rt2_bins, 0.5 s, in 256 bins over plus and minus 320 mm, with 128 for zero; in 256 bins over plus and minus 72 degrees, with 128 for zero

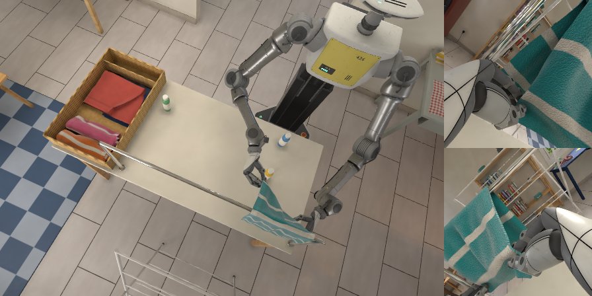R 707 -112 1066, 50 84 -24, 86 -51 0, 0, tips 17 40 135, 25 54 136, 4 54 136, -11 51 131. L 805 80 981, 29 -95 -14, -95 -30 0, 0, tips 18 -48 131, 24 -64 135, 6 -63 134, -11 -60 132. Base. Camera 1061 -293 2218, -35 -4 -93, -38 92 10

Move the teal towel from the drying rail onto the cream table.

0 128 128 128 128 128 128 255 128 128 128 128 128 128 128 128 128 128 128 128 126 129 129 128 129 129 255 128 127 128 128 129 128 128 129 128 128 129 128 128 128 128
